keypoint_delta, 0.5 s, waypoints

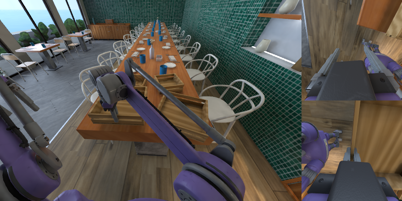R -175 420 319, 0 100 -3, 5 3 100, 8. L -509 296 265, 0 100 0, 96 0 29, 80. Camera 566, 0 67 74, 100 0 0

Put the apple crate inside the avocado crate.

R694497505497501516503499499 L501500499
